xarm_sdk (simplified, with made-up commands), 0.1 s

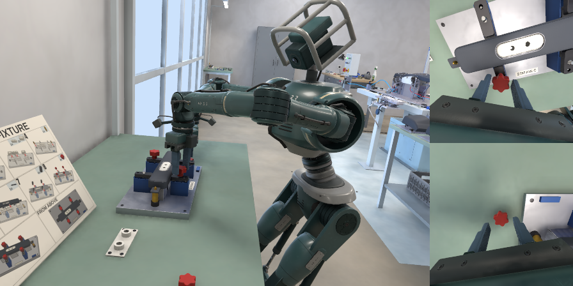R 416 -197 58, 0 0 -100, 4 100 0, 49. L 491 121 107, 0 0 -100, -68 -73 0, 43. Base. Camera 622 1113 482, -22 -94 -28, -98 21 7
right.set_servo_cartesian([416.2, -197.1, 57.6, -179.8, 0.1, 177.9])
right.set_gripper_position(382)
left.set_servo_cartesian([490.9, 121.5, 107.2, -179.9, -0.1, -42.7])
left.set_gripper_position(336)
base.move(0.0, 0.0, 0.0)

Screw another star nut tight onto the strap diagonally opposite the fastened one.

left.set_servo_cartesian([491.1, 121.7, 107.5, -180.3, -0.4, -14.2])
base.move(-0.1, -0.1, 0.0)
